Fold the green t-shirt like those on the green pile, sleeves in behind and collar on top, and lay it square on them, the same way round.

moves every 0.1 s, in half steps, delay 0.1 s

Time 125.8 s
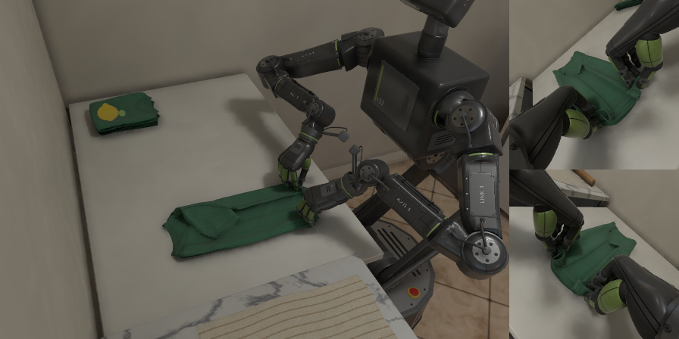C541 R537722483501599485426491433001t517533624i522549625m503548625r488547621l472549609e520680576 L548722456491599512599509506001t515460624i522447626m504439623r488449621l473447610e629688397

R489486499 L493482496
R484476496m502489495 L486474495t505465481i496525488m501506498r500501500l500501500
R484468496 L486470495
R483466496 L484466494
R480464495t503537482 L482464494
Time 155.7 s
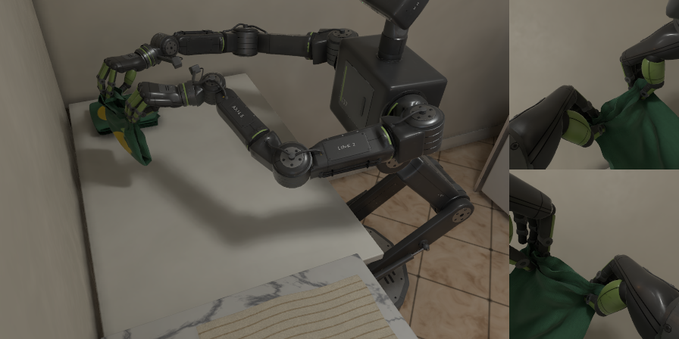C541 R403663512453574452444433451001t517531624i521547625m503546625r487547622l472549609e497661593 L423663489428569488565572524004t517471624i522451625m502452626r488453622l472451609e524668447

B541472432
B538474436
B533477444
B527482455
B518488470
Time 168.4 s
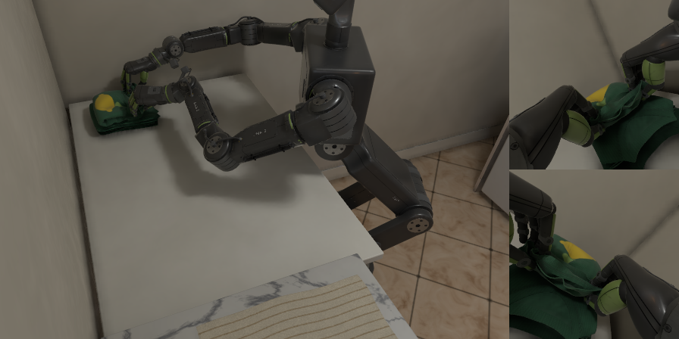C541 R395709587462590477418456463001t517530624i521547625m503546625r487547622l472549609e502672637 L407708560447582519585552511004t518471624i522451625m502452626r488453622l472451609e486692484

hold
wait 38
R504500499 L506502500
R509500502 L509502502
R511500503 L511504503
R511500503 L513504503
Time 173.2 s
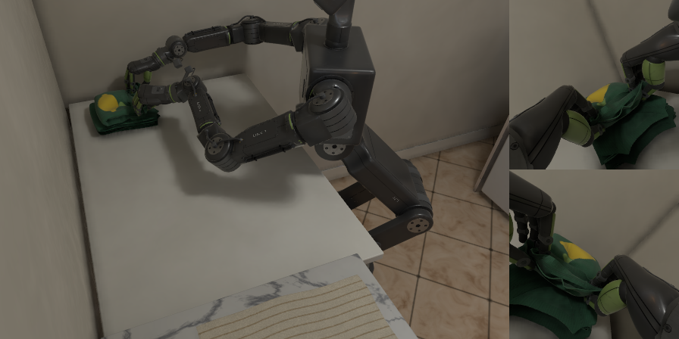C541 R397709588462590477418456463001t517530624i521547625m502546625r487547622l472549609e505672640 L410709561446582519584552511004t518470624i522451625m502452626r488453622l472451609e487693485

Rt503533486i497481490 Lt501466486
R502500499501500498500t501524492i499492496m501500498r499508501l498507501 L504504499501500498500t500476491i498509495m502503497r500496500l498493501e496494499
Rt499502499i500516502m501518501r499521502l498519502 L504504501501500496500t498497499i500486502m501486500r497476503l497480502e493488498
R504500499501500496500t498485501i500526502m500529501r500528501l499526501 L504502499501500496500t497514501i500475501m502471500r498474501l499473501e493488498
R504500499503500495500t498479501i499529500m500530501r500521500l502525499 L504500499503500495500t497519501i501473499m501476500r500474499l502475499e493488498
R503496497503500495500i499524498m502522499r502509498 L501498498502500493500t498520500i500477497m502482498r502486498e493488498
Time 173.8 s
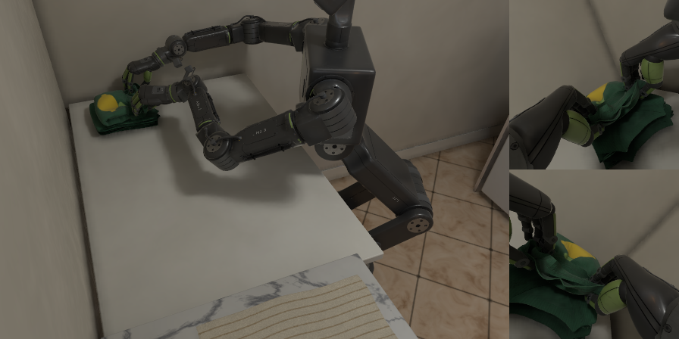C541 R398709589464591477418458462014t516531623i521559626m503561626r486565623l470565611e504672640 L411709562448583519585551511016t517470624i521439627m503439626r486435624l469434611e486691484

R505498497504500493500t500487500i499518496m503515497r501507498l502508498 L503500497502500493500i500487498m501490499r502492498l502492498e496492499
R505500497504500493500t500491499i500505499m503509497 L504500499502500493500i500497500m501496500
R506498498504500491500t500493500i500498501m501504499 L506498500504502491500t499507500i500502501m500499501
R508498500505500488500t500495500m500498501l500501500 L509498502505500488500
R511496501505500488500t500507500i500497501m499500502r500499500l500500501 L511498501505500488500i500502500
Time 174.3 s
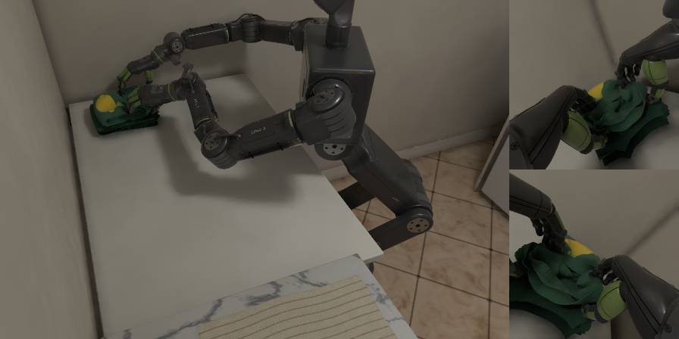C541 R399709589470594481415465461057t515512624i521583624m506586623r488579621l473581609e503670639 L411709562454586522589544513053t515487624i521419625m504420625r488420621l472418609e485689484

R511496501505500488500t501518499i500495500m499498501r500499500l500499500 L511498501505500488500t500502500i500501500
R509496502505500488500t502527496i500490499m499496500l500499500 L508498500505500488500t500500501r500504500l500504500
R508496500506500490500t502525495i500489499m499494500 L509496502505500488500t501493500i500502500m500502499r500506500l500506500
R508496500506500490500t501512497m500494500r500496500l500497500 L509496502506500490500t501488500i500505500m500503500
R508498500504500491500t499501501m500495500r500494500l500494500 L508496500504500493500t501486499i500506500m500504500
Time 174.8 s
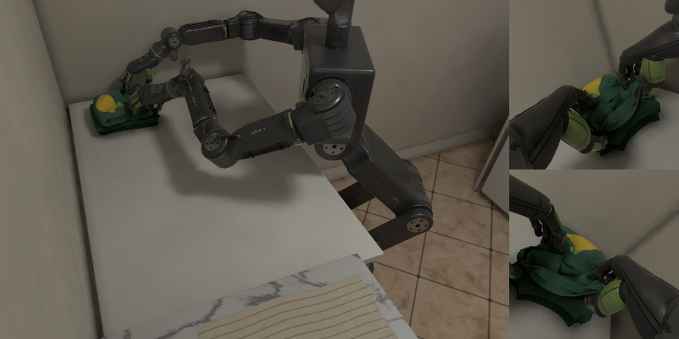C541 R401709590481597485412476460027t517534621i521572625m504581625r488579621l472581609e502667638 L414710563465590526593533515052t515488624i521421625m504421625r488423621l472421609e485689484

R506496500504500493500t499495503m500496500r500493500l500493500 L508498500502500493500t500502500i500499500m500499500r500495500l500495500
R506496500504500493500t499494502i500501500r500494500l500495500 L506496500502500493500i500496500l500495500
R508498498502500493500t499495501l500496500 L506496500504500493500l500495500e494490500
R506498498503500495500t499496501r500497500l500497500 L506496500503500495500
R504498499501500498500t500497501 L504498499501500498500
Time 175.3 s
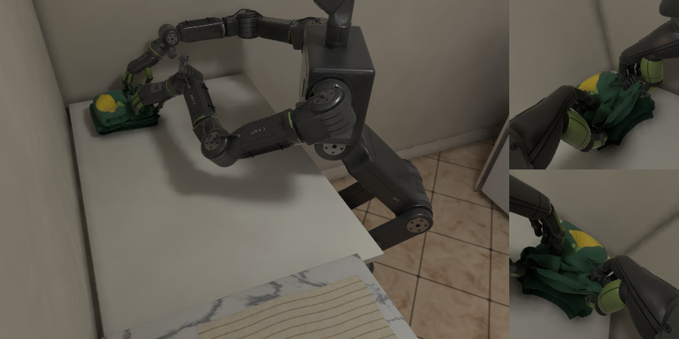C541 R403709591488599489410485459025t516533623i521570624m504576625r488571621l472573609e500666637 L416709564471591530595525516048t515485624i521421625m504421625r488421621l472419609e484688484

Rt500497501
Ri500501501
Rt500498501
hold
Rt500499500
R502498499
Rl500499500 L501500498
R502498499
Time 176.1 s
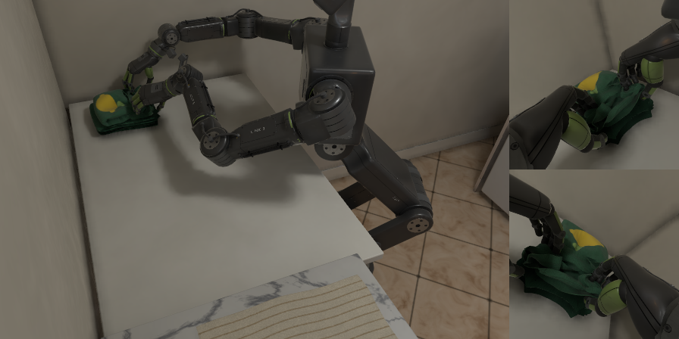C541 R404709591489599489410486459031t515528624i521571625m504576625r488569621l472571609e500666637 L416709564472591530596524516050t515486624i521421625m504421625r488420621l472418609e484688484

Lm499500501
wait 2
R501492498 L502492499
R501486498 L501486498
R501482498 L501480498
R501478498 L499478498m501500499
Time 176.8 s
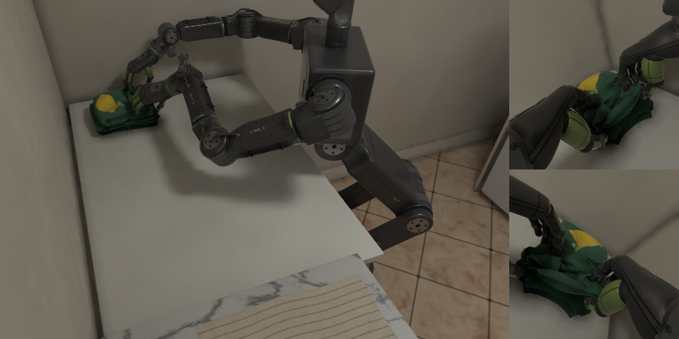C541 R403708591489599489410486459031t515528624i521571625m504576625r488569621l472570609e500665637 L416709564472591530596524516050t515486624i521421625m503420626r488420621l472418609e484688484

R501474498 L499474498e492482502
R499472496 L499472498
R497472495 L497472495
R494470493501500498500 L494470493
R490468492t500486501i500508500m500504501r500511500l500512500 L490468492501500498500
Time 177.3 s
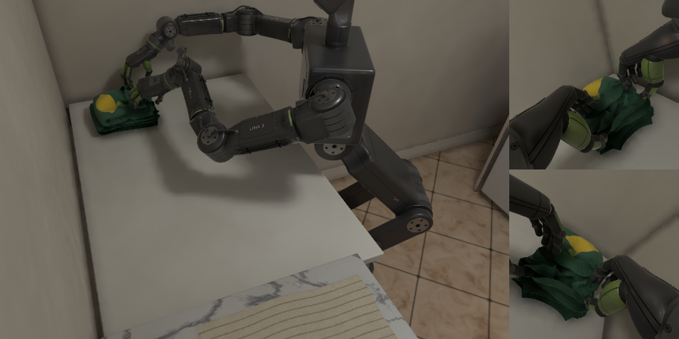C541 R403702591489599489410486459031t515528624i521571625m504576625r488569621l472570609e499663637 L415702564472591530596524516050t515486624i521421625m504420625r488420621l472418609e482684484

R487468491503500495500 L487470491503500495500
R485468489503500495500 L485470489503500495500
R484470488503500495500m500501500r500503500e474474472 L484470488503500495500
R482474488503500495500 L484472488503500495500
R485476489503500495500 L487476489501500496500
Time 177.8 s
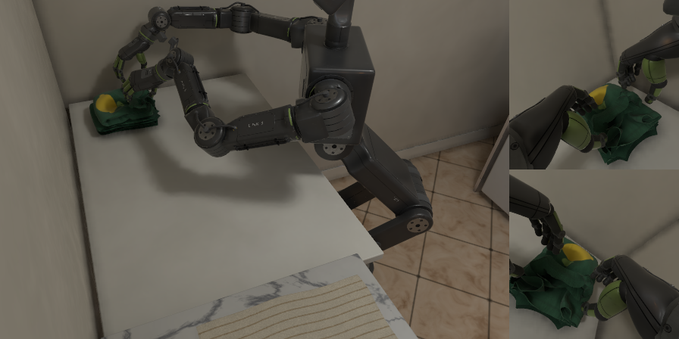C541 R399695589494599491409491459050t515514625i521579626m504580626r488580621l472582609e494657631 L411695562476592532597520517050t515486624i521421625m504420625r488420621l472418609e480679484

R494484493 L494486493
hold
hold
hold
hold
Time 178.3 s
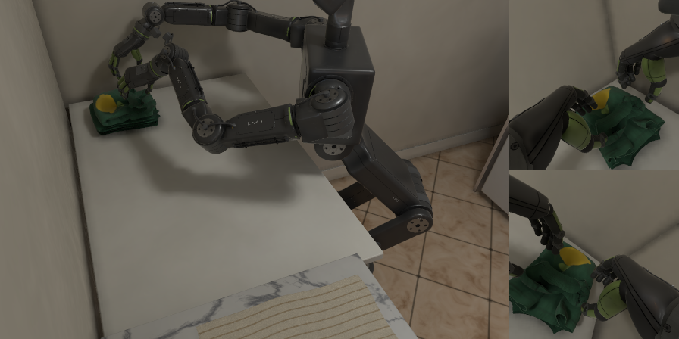C541 R397691588496600493409493458050t515514625i521579626m504580626r488580621l472582609e491655627 L410692561478592533597518517050t515486624i521421625m504420625r488420621l472418609e480677485

L501498498
hold
R501498498t500496500i500504500m500504500r500504500l500504500 Lt500505500i500495500m500495500r500495500l500495500
R501498496t500484500i500516500m500516500r500516500l501511498 L501498498501502498500t500517500i500483500m500483500r500484500l500485497
R500498494499500498500t500474498i500526499m500524500r500523500l500519494 L499498496t500522500i500477500m500476500r500474500l500479493
R500498494m500522500r500519500l500516494 L498498492499502498500t500520499m500479500r500479500
R498496494501500498500m500513499 L498498494498504499500t500512498
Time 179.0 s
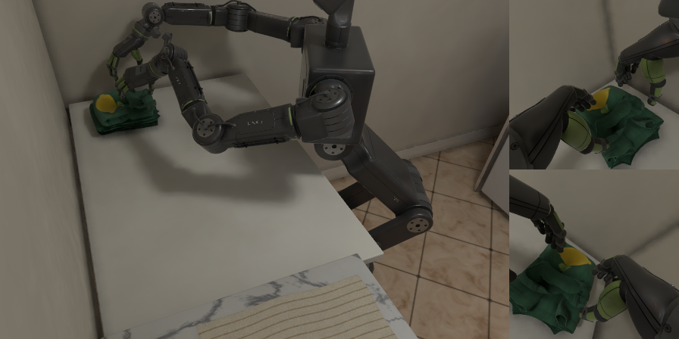C541 R397692587497600492409494458079t515500625i521594626m504593626r488594622l473593607e491655627 L409692560479592533597516516079t515500625i521405626m504406625r488405622l472404606e479677484

R499496496501502496500r500506500l500504498 L498498494499504498500i500496499
R500498494501502496500l500502499 L499498496499504498500r500499500
R500500492l500502499 L498500494499504498500
R498498494501500498500 L498500494499502496500
R498498494501500498500 L498500494499502496500
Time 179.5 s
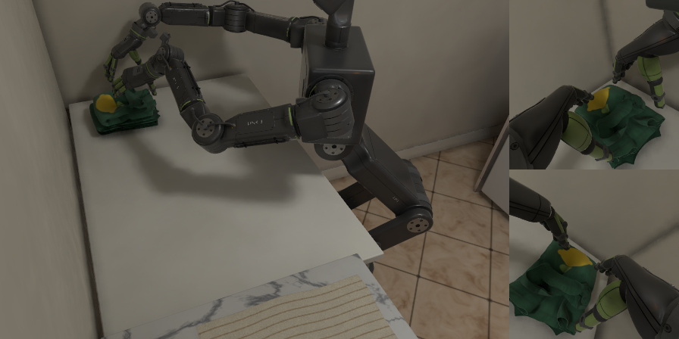C541 R396692586500600493409497459096t515487623i521604625m504606625r487607622l472604602e489654624 L408692559482593533598515512096t515512623i521395625m504394625r488393622l472396602e479676484

R500500492501500498500 L498500494499504498500
R500502494501502496500 L498502494499504498500
R498500494 L498504494
R498500494501500498500 L499504496499502498500
R500502494501500498500 L498504494499502496500
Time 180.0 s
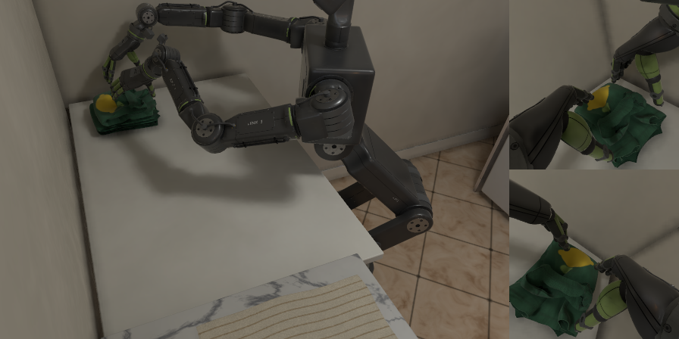C541 R395693585503600494408500460096t515487623i521604625m504606625r487607622l472604602e487654621 L408693558486593533599512509096t515512623i521395625m504394625r488393622l472396602e479676483

R501502496501500498500 L498504494499502498500
R501502496501500498500 L499504496501502498500
R500502494 L501506496501502498500
R501504496501500498500 L501506496499502498500
R501508498 L499510496
